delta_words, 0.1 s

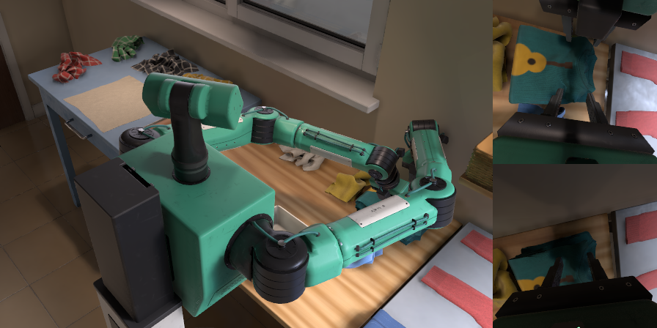R 551 1003 1141, 17 98 -8, 64 -17 -75, 48. L 456 996 1060, 43 89 16, 63 -17 -76, 46. Base. Camera 1114, 0 62 78, 100 0 0

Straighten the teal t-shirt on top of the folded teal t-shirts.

R right 8 down 6 near 7 tipaway 1 ccw 1 L right 7 down 9 near 3 ccw 1 tipleft 1 B500500500
